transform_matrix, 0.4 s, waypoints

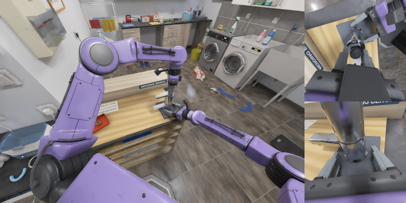R 580 117 41, 33 86 -39, 94 -35 0, 78. L 591 139 195, 0 0 -100, -93 -37 0, 35. Base. Head 26 48. Camera 116 33 612, 60 29 -74, 44 -90 0
right matrix: 0.138 0.935 0.326 0.580 0.366 -0.355 0.860 0.117 0.920 0.000 -0.391 0.041; gripper: 0.078
left matrix: 0.370 -0.929 -0.003 0.591 -0.929 -0.370 0.003 0.139 -0.004 0.001 -1.000 0.195; gripper: 0.035
base: 0.000 0.000 0.000
head: 0.452 0.838

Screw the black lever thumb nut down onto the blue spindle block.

right matrix: 0.147 0.936 0.319 0.581 0.398 -0.351 0.848 0.116 0.906 0.002 -0.424 0.024
left matrix: 0.995 -0.096 -0.004 0.594 -0.096 -0.995 0.002 0.140 -0.004 -0.001 -1.000 0.193
